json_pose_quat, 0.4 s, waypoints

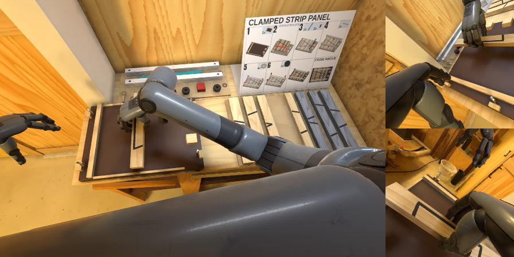R 439 114 107, -1 4 -100, 10 99 4, 35, tips 17 21 123, 26 72 125, 6 73 124, -15 73 121. L 400 379 188, 1 0 -100, -78 62 -1, 96, tips 17 13 122, 29 -106 123, 6 -107 125, -18 -107 121. Base. Head -12 63. Camera 111 -12 675, 44 -9 -89, -21 -98 0
{"right": {"position": [0.439, 0.114, 0.107], "rotation": [0.005, -0.049, -0.999, -0.022], "gripper": 0.035, "thumb": [0.017, 0.021, 0.123], "index": [0.026, 0.072, 0.125], "middle": [0.006, 0.073, 0.124], "ring": [-0.015, 0.073, 0.121]}, "left": {"position": [0.400, 0.379, 0.188], "rotation": [0.005, -0.436, 0.900, -0.002], "gripper": 0.096, "thumb": [0.017, 0.013, 0.122], "index": [0.029, -0.106, 0.123], "middle": [0.006, -0.107, 0.125], "ring": [-0.018, -0.107, 0.121]}, "base": [0.000, 0.000, 0.000], "head": [-0.209, 1.102]}

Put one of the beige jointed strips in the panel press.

{"right": {"position": [0.452, 0.224, 0.092], "rotation": [0.002, -0.055, -0.998, -0.030], "gripper": 0.021, "thumb": [0.018, 0.036, 0.121], "index": [0.025, 0.064, 0.123], "middle": [0.006, 0.069, 0.123], "ring": [-0.015, 0.071, 0.120]}, "left": {"position": [0.400, 0.378, 0.188]}, "base": [0.000, 0.000, -0.001], "head": [-0.211, 1.099]}
